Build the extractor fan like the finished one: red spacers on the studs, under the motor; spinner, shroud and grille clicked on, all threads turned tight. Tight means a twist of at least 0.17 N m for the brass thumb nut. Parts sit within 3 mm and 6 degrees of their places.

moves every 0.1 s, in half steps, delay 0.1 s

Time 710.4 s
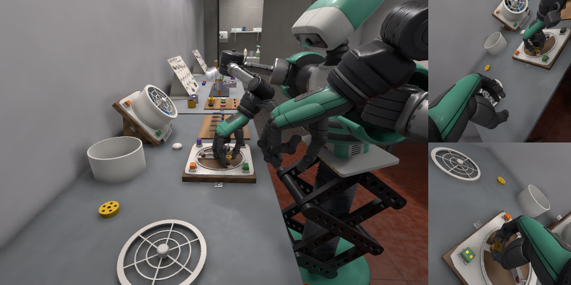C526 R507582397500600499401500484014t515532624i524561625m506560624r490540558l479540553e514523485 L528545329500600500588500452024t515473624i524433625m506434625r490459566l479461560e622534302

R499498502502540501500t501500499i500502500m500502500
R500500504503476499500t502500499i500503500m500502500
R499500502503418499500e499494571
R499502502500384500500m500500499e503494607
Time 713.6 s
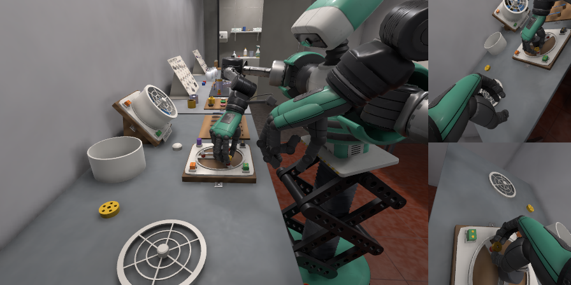C526 R507582397500600501448501415021t515529623i524564625m506565625r490541561l479540555e516529503 L528545329500600500588500452024t515473624i524433625m506434625r490459566l479461560e622534302

R501498498498426499500t500499500i500499499m500501500e498520499
R501498498496462498500t501506499i499497499m500498499r500500499l500500499
R501498498498508499500t501516495i498492497m500493497r500500497l500500497
R500500500500552500500t502523492i498489497m500490496
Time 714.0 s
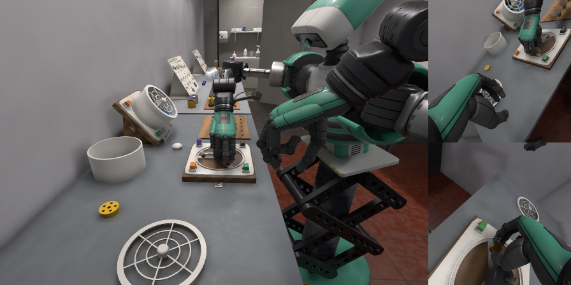C526 R507582397500600500496500400018t515529624i524561625m506563625r490540566l479539559e516532505 L528546329500600500588500452024t515473624i524433625m506434625r490459566l479461560e622534302

R500500500500578500500t502522492i498490496m500491496r500500497l501501497e503452497
R500500500500592500500t503523491i498489496m499489495r500500497
R500500500500600500500t503524491i498488496m499488495l501501498
R498500499500608500500t503523491r500500497l500500498
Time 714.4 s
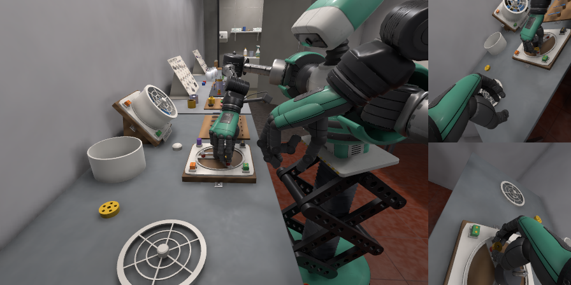C526 R507582397500600500451500413013t515533623i523560625m506561624r490540562l479540556e517525504 L528545329500600500588500452024t515473624i524433625m506434625r490459566l479461560e622534302

R498498499501616498500t503522492i498489496m500489496l500500498e486478408
R498498499501622498500t503519493i498491496m500491496r500501497l500500498
R498498499502624501500t502516494i499492497m500493497l500501498e495492381
R500498500502608501500t502514496i499494498m500494498r499501498
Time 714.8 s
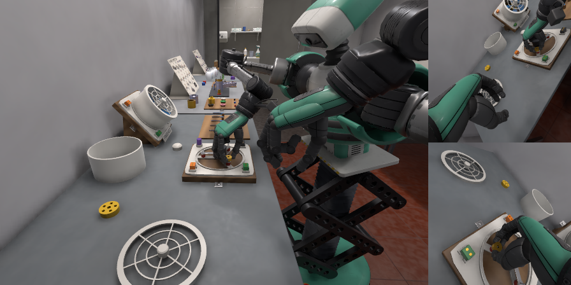C526 R507582397500600499403500475013t515532624i523559625m506561624r491540559l479540553e514521487 L528545329500600500588500452024t515473624i524433625m506434625r490459566l479461560e622534302

R500498500502562501500t502513496i499495499m500495498r499501498l500501499
R500498500l500501499
Rt503512497i499496499r500501499
Rt502507498i500498499m500497498r500502499
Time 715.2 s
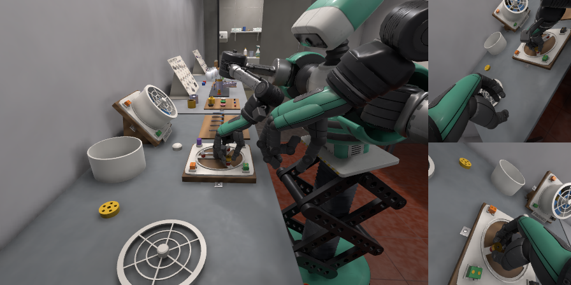C526 R506582397499600500403499524014t514532624i523559625m506561625r490542556l478542551e514522474 L528545329500600500588500452024t515473624i524433625m506434625r490459566l479461560e622534302

Rt501504499i500498499m500498499r500501500
Rt500501500i500499500m500499500r500499500
Rt499500500i500501500m500501500
Rt500499500m500501500
Rt500499500i500502500m500502500
Rt500498499i499503500m500503500
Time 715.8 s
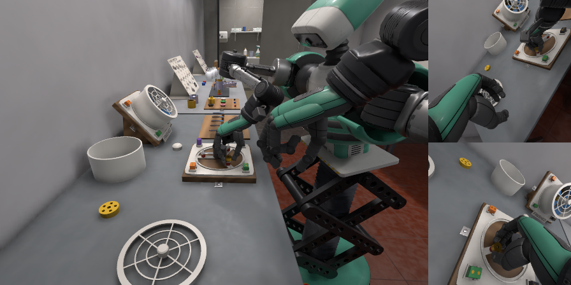C526 R506581397499600500403499524018t514529624i524561625m506563625r490542556l478542551e514522473 L528545329500600500588500452024t515473624i524433625m506434625r490459566l479461560e622534302

Rm500502500
Rt500499500i500503500r500499502l500499502
R500500500500482500500m500501500r500499503
R499502502500436500500t501500501i500502500r500499507l501498505e499488560
